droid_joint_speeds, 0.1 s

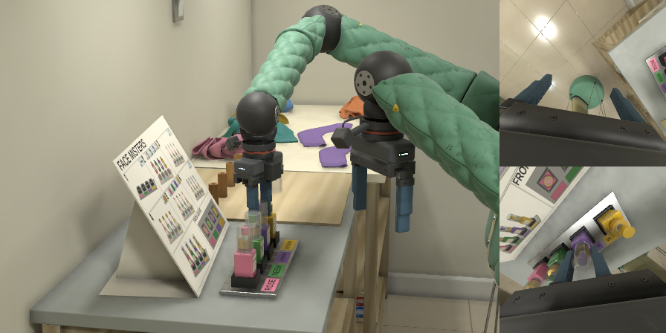R joints 115 13 -107 104 112 -75 111, 649 153 106, -1 -1 -100, -45 -89 1, 31. L joints 110 97 -76 134 113 -116 76, 396 518 235, 0 0 -100, 57 -82 0, 110. Torso joints 491. Camera 371 1767 642, 18 -95 -26, -98 -18 -1

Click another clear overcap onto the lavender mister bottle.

[0.01, 0.00, 0.02, 0.01, 0.01, -0.01, 0.01, 0.80, 0.00, 0.01, 0.00, 0.01, 0.00, 0.00, 0.00, 0.00, 0.001]
